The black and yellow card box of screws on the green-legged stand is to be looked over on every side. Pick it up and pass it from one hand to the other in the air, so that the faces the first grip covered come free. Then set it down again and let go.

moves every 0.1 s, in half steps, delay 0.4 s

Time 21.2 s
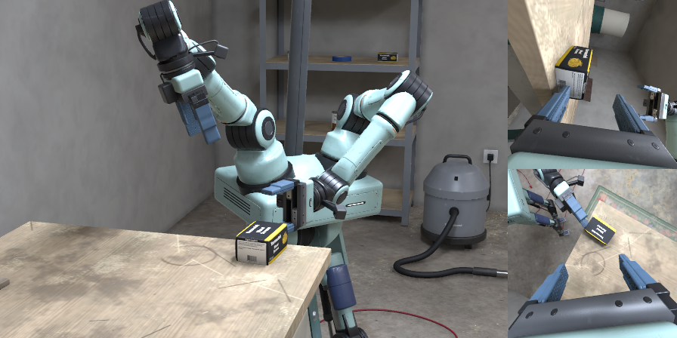C514 R476571602531594510540496409094e464544666 L507615617438500422500400500080e590565692

hold
L506500505
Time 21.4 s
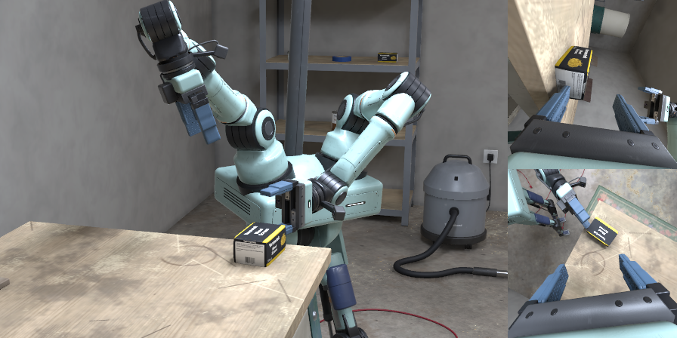C514 R476571602531594510540496409094e464544666 L506615615438500422500400500080e589566692

L513498516500500500514e508486506
L527490533
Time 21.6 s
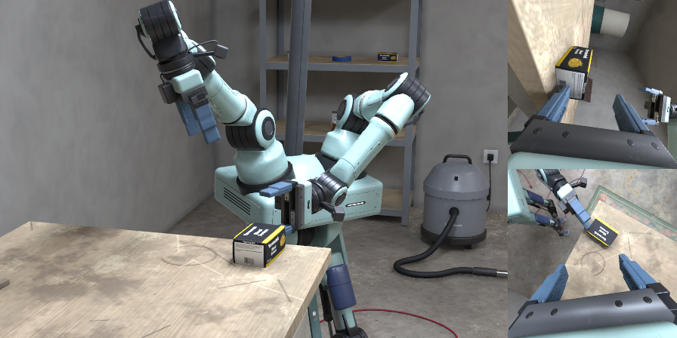C514 R476571602531594510540496409094e464544666 L506615614438500422500400500080e589566692

L540480549
L551464560
L556448567
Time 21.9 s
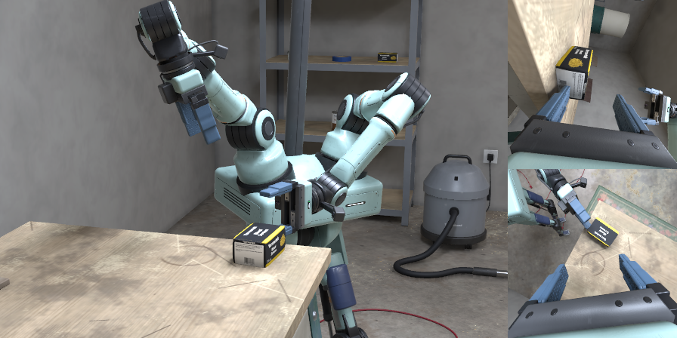C514 R476571602531594510540496409094e464544666 L506615614438500422500400500080e589566692

L552436563
L545436555
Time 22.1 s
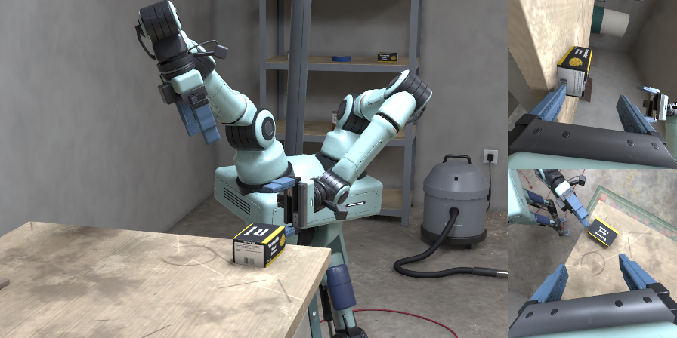C514 R476571602531594510540496409094e464544666 L507615616438500422499400500094e590564692

L531444541
L523458529
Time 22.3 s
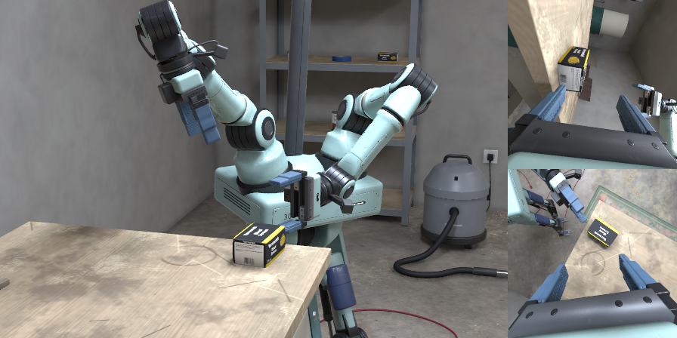C514 R476571602531594510540496409094e464544666 L512612622438500422500400500094e593561695

hold
hold
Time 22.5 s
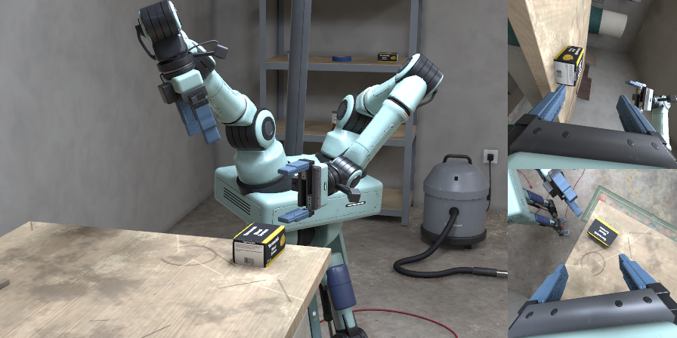C514 R476571602531594510540496409094e464544666 L516607627438500422499400500094e597555699

hold
hold
